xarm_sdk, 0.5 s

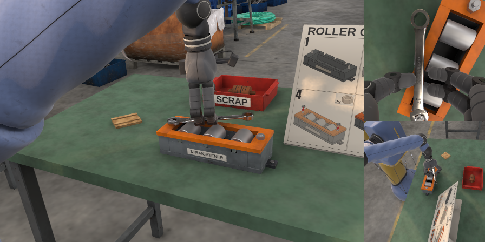R 669 -176 932, 8 -2 -100, -83 -56 -6, 18, tips 0 -25 162, 15 15 160, -15 15 160. Base. Camera 63 -713 1306, 63 65 -42, 69 -72 -8
arm.set_servo_cartesian([669.1, -175.7, 932.2, -176.7, -3.6, -56.2])
arm.set_gripper_position(100)
arm.move_thumb(0.0, -25.4, 161.7)
arm.move_index(15.2, 14.9, 159.8)
arm.move_middle(-15.2, 15.2, 159.9)
base.move(0.0, 0.0, 0.0)

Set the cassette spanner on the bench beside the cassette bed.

arm.set_servo_cartesian([657.2, -181.5, 931.5, -176.9, -3.6, -60.6])
arm.set_gripper_position(12)
arm.move_thumb(0.0, -3.7, 147.6)
arm.move_index(15.2, 15.0, 159.7)
arm.move_middle(-15.2, 15.3, 159.8)
base.move(-0.1, 0.0, 0.0)
